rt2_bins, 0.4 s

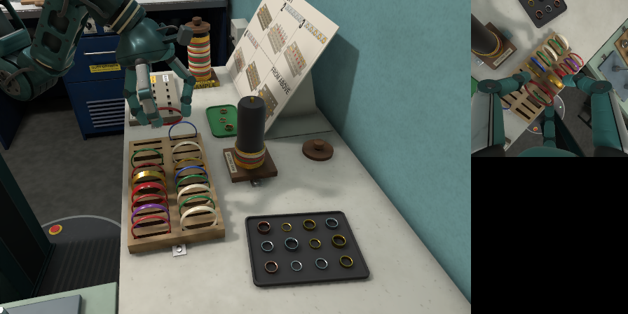R 451 -177 990, 16 -41 -90, -90 -43 3, 65, tips 0 -44 152, 29 17 151, -39 23 152. Base. Camera 536 -700 1325, 7 76 -64, 100 -8 1

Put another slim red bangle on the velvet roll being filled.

0 190 136 140 217 131 115 169 128 128 128 128 128 128 128 128 128 128 128 128
